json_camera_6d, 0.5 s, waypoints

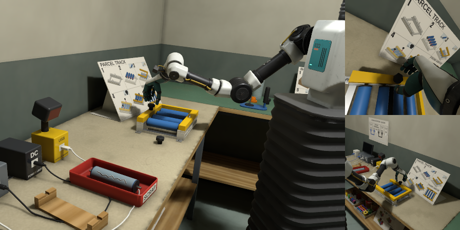R -98 -70 1378, -10 95 30, -76 -27 59, 49, tips 14 15 124, 21 78 125, 4 78 125, -12 79 122, -27 81 109. Base. Camera 479, 10 -95 -30
{"arm": {"position": [-0.098, -0.070, 1.378], "rotation": [-0.637, 0.173, -0.751, -0.764, -0.269, 0.586], "gripper": 0.049, "thumb": [0.014, 0.015, 0.124], "index": [0.021, 0.078, 0.125], "middle": [0.004, 0.078, 0.125], "ring": [-0.012, 0.079, 0.122], "little": [-0.027, 0.081, 0.109]}, "base": [0.000, 0.000, 0.000]}

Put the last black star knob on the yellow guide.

{"arm": {"position": [-0.072, -0.048, 1.279], "rotation": [-0.114, 0.296, -0.948, -0.988, -0.131, 0.078], "gripper": 0.049, "thumb": [0.015, 0.014, 0.124], "index": [0.021, 0.078, 0.126], "middle": [0.004, 0.079, 0.125], "ring": [-0.012, 0.079, 0.122], "little": [-0.027, 0.081, 0.109]}, "base": [0.000, 0.000, 0.000]}
